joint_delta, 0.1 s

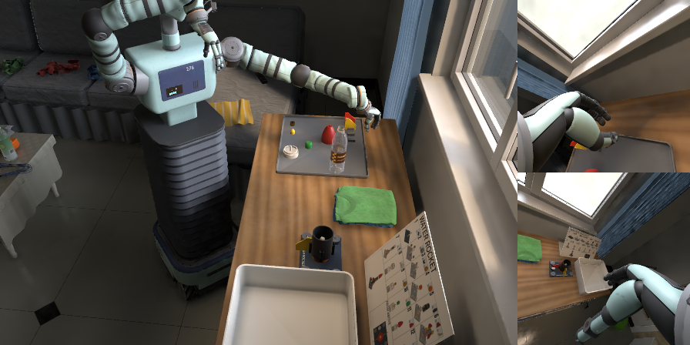R joints 148 49 -91 90 -103 105 -142, 403 -7 644, 0 0 -100, 100 0 0, 81, tips 13 -10 103, 18 89 104, 3 90 105. L joints 50 57 -23 56 63 -120 128, 527 604 237, 0 3 -100, 9 -100 -3, 21, tips 12 -22 104, 18 -56 105, 4 -57 105. Torso joints 292. Base. Camera 1568 -552 1242, -66 40 -63, 53 85 -2

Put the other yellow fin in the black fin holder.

R496504499500500497498500 L505496497495497498501499t500500500i500500500m500500500 B483514500
